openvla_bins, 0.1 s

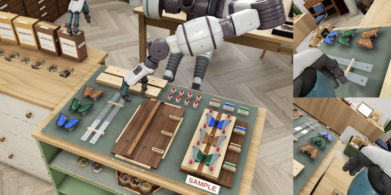R -327 -356 1521, 0 74 67, -38 62 -69, 119, tips 21 -14 152, 30 130 154, 6 130 155. L -51 -15 1386, 3 71 70, 88 -35 32, 54, tips 22 -21 153, 34 -95 154, 9 -95 154. Base. Camera 988, 0 -74 -67

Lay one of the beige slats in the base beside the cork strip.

128 128 128 128 128 128 255 128 128 128 128 128 128 128 128 128 125 122 135 129 119 118 115 128 128 128 128 128 128 128 128 128 128 128 128
